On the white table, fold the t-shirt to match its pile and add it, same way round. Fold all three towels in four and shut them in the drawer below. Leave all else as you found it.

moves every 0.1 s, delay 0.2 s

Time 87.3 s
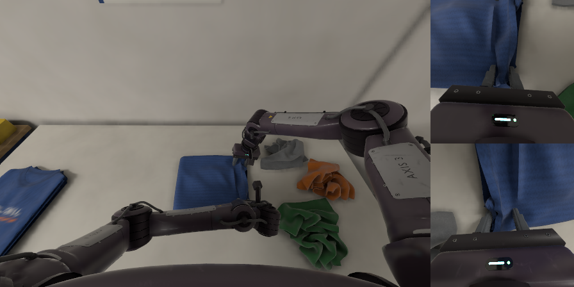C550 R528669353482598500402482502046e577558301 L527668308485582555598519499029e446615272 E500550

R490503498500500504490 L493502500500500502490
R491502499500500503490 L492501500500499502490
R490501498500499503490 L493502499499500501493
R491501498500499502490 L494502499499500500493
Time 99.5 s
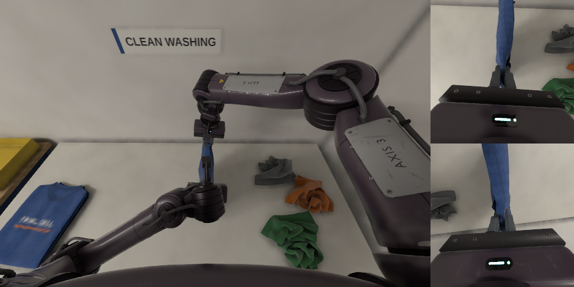C550 R492634352491600500400491502010e550541303 L491634308493584554600509499008e416619250 E500550

hold
hold
R506499499502505500500 L498499499502506500500
R512499500503511500500 L494498501504512500500
R513498500504513501500 L492498502504514500500
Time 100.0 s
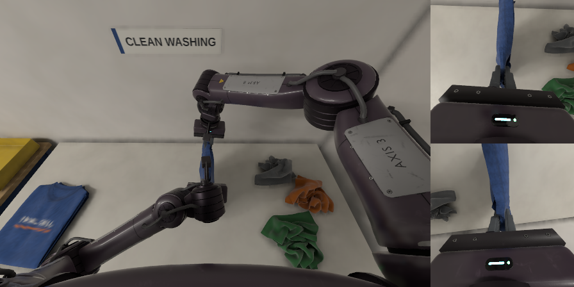C550 R492634352491600500400491503010e552541303 L491634308494583555600509498008e414619250 E500550

R512498500504514501500 L491498502504514500500
R511498500504514501500 L491498503504514501500
R511498499504514501500 L490498504504514501500
R511498498504514501500 L490498505503514501500
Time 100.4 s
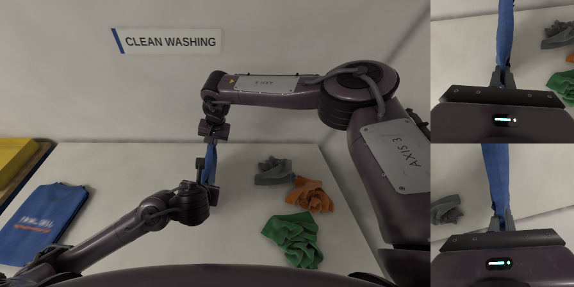C550 R498634353491599508403490522010e560541303 L487634309506580560597510478008e404615244 E500550

R511498498503513501500 L491498505504514501500
R511498497503513501500 L492498505504514501500
R511498497504514502500 L492498507504513502500
R511498496504514502500 L492499506504513502500e521512471
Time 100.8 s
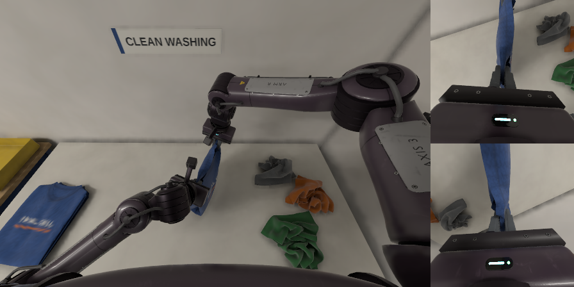C550 R502633353492599515410487541009e567542303 L483633312518577562590513458008e401615231 E500550

R510498496504514502500 L492498507504514503500e527513478
R509499496504514502500 L492499507504513503500e532514485
R509499495503513502500 L493499508504513503500e525512497
R509498495503513503500 L493500508503513503500e514507508
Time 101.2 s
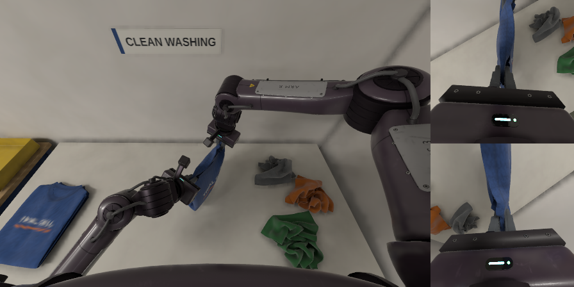C550 R506633352493597522421481558009e573543302 L479633316528574561579519441008e411620221 E500550

R508497495504514503500 L493499509503513503500e502502516
R507498494504514503500 L493499509503514503500e495499519
R507498493504513503500 L493498509504514503500e491498520
R507498493504513503500 L494497510504513503500e489497520
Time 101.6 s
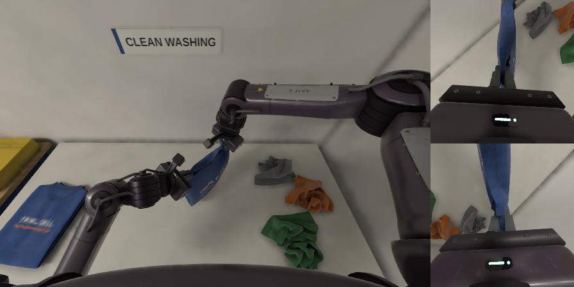C550 R509632349494596528435475572009e578543300 L476633321537572558565525428008e413621225 E500550

R506498493504513503500 L495498510504513504500e489495521
R506498492504514504500 L496498510504513504500e483490522
R506499492503514504500 L495498511504513504500e477486523
R505499492503513504500 L496498511503513504500e477483524
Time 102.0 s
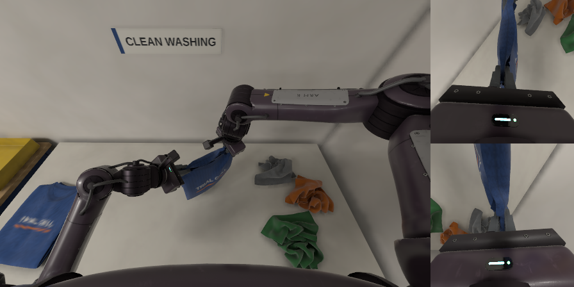C550 R512632347496594535452467581009e582544299 L473632326545571554548532418008e407618232 E500550

R504498492504513504500 L496498511503513504500e480483523
R504498491504513504500 L497498511504514504500e486487522
R504498491504513504500 L498497511504513505500e488487523
R503498491504513505500 L499497512504513505500e488485524
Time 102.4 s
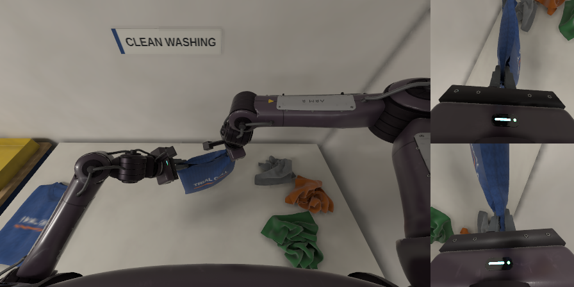C550 R514632344498591540472461587009e584546298 L471632331551571548528539412008e398612241 E500550

R503498491503513505500 L499498512504513505500e492487523
R502498491503513505500 L499498512504513505500e494487523
R501498491504513505500 L500497511504513505500e493484524
R501498491504513505500e495495501 L501497511504512506500e494482524
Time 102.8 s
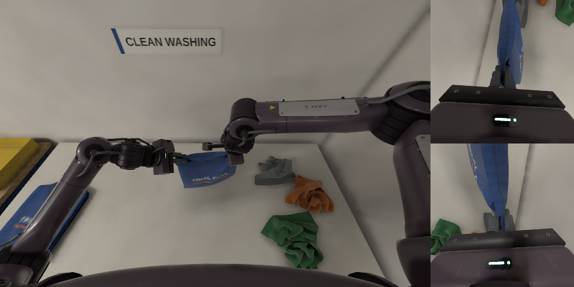C550 R515631340500589545492455589009e584547298 L471631337555573542508545411008e394605251 E500550

R501498491504511505500e494489501 L500498511504511506500e496483523
R500498494502507504500e496492501 L500498506502507503500e499490515
hold
hold
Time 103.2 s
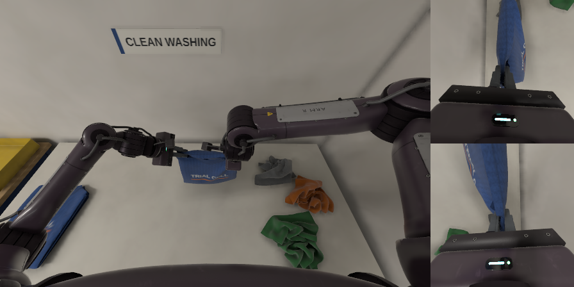C550 R515631337501587550511450586009e583544298 L471631342556575536489550414008e392599259 E500550

hold
L501499499501501501500
R502500499
R503500499
